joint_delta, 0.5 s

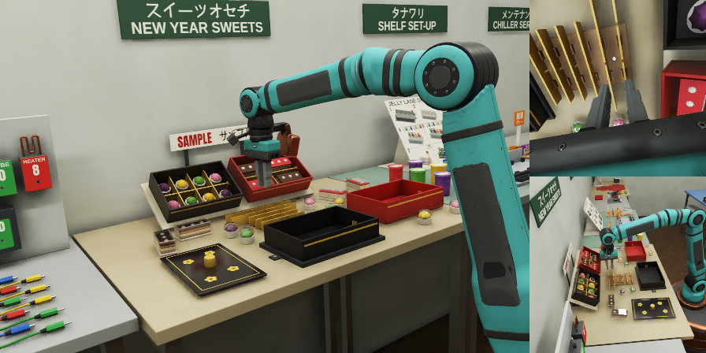R joints -31 10 90 0 80 96, 656 361 943, 0 0 -100, 91 42 0, 20. Camera -618 602 1246, 96 -18 -22, -20 -98 -7

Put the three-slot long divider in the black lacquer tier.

R493512497501491547500
